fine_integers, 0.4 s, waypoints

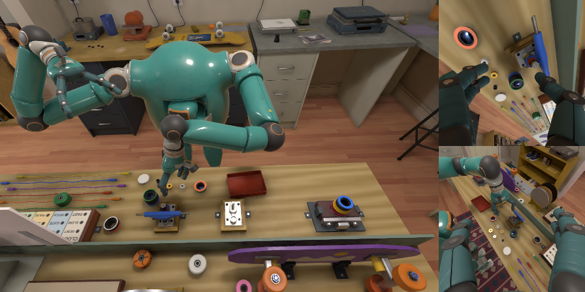R 278 -239 1214, 61 59 -53, 74 -67 11, 126, tips 0 -75 146, 12 74 147, -12 74 147. L 414 -62 946, 10 -20 -97, 80 -56 20, 75, tips 0 47 146, 12 -45 147, -12 -45 147. Base. Camera 808 72 1543, -67 5 -74, 12 99 -4
27775,-23908,121429,-22677,-10827,-13151,12610,0,-7489,14558,1151,7362,14674,-1152,7362,14674,41419,-6224,94571,25928,13286,-8,7462,0,4670,14561,1151,-4510,14660,-1151,-4496,14671,0,0,0

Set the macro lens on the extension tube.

27765,-23913,121391,-22675,-10813,-13137,12610,0,-7487,14559,1152,7360,14675,-1151,7361,14675,39124,-15921,90907,25245,18607,79,7508,0,4682,14557,1151,-4507,14673,-1152,-4531,14671,33,-52,1
